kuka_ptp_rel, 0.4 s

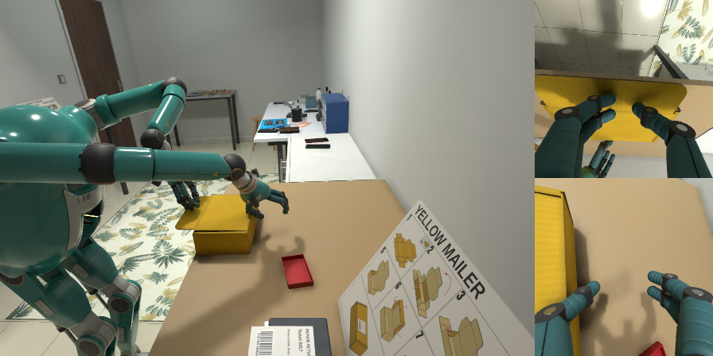R joints 103 28 -96 41 121 -41 25, 726 -10 878, 37 43 -82, 92 -10 37, 65, tips 0 -42 146, 12 40 147, -12 40 147. L joints 114 42 -96 114 70 -71 13, 471 23 903, 40 0 -92, 0 100 0, 21, tips 0 20 145, 12 -19 146, -12 -19 146. Torso joints 449. Base. Camera 800 -854 1357, -9 91 -39, 100 7 -7

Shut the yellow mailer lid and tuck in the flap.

R: PTP_REL {A1 -0.03, A2 0.08, A3 -0.03, A4 0.24, A5 -0.12, A6 0.14, A7 0.16}
R: GRIP(66.0)
L: PTP_REL {A1 -2.96, A2 -1.18, A3 -0.56, A4 -0.44, A5 0.27, A6 1.03, A7 0.03}
L: GRIP(21.3)
